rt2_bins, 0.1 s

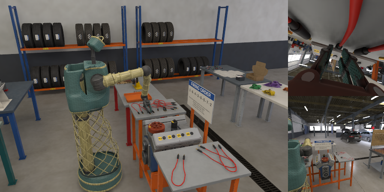R 643 -103 37, 4 -89 -46, 100 4 0, 28. Base. Camera -33 -2282 1128, 25 90 -37, 96 -27 -1

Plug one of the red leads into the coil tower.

0 128 128 127 128 128 128 190 128 128 128
